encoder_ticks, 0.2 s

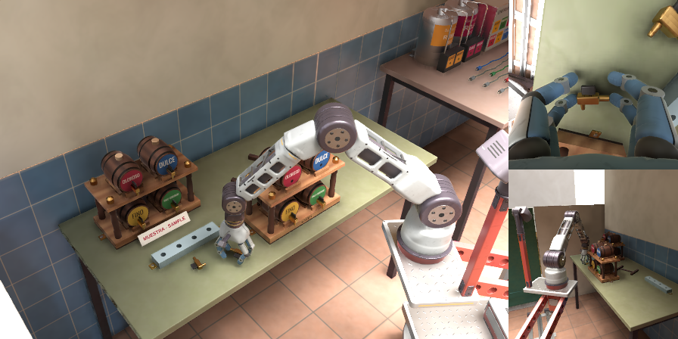R joints 3 46 93 -1 40 27, 910 -40 24, 1 -1 -100, 87 -49 2, 41, tips 19 -29 147, 18 28 146, -18 32 147, -18 -33 148. Torso joints 366. Base. Camera 925 1134 1329, -5 -78 -63, -100 6 0
2087,2571,3104,2036,2507,2355,41,19,-29,147,18,28,146,-18,32,147,-18,-33,148,366,0,0,2048

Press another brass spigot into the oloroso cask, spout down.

2084,2564,3108,2014,2489,2285,41,19,-29,146,18,29,146,-18,23,146,-18,-23,146,366,0,0,2048
